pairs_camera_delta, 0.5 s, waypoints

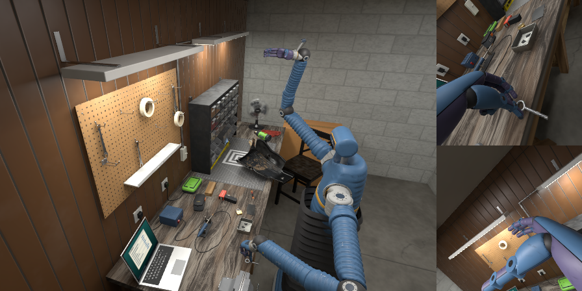R 353 -564 1558, -63 40 -67, -77 -39 49, 116, tips 15 -27 139, 23 111 142, 6 111 142, -11 112 137. L 183 669 1506, 3 89 45, 59 35 -73, 27, tips 15 -20 144, 24 -62 142, 7 -63 142, -9 -32 69. Camera 1331, 1 -89 -46

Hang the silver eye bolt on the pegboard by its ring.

R: position x=+0 y=+0 z=+0 rotation rx=+0.0 ry=+0.0 rz=+0.1 | L: position x=+11 y=+2 z=-2 rotation rx=+0.3 ry=-28.9 rz=-17.6 grip=+1 thumb thumb_x=+0 thumb_y=+0 thumb_z=+0 index index_x=+0 index_y=+0 index_z=+0 middle middle_x=+0 middle_y=+0 middle_z=+0 ring ring_x=+0 ring_y=+0 ring_z=+1
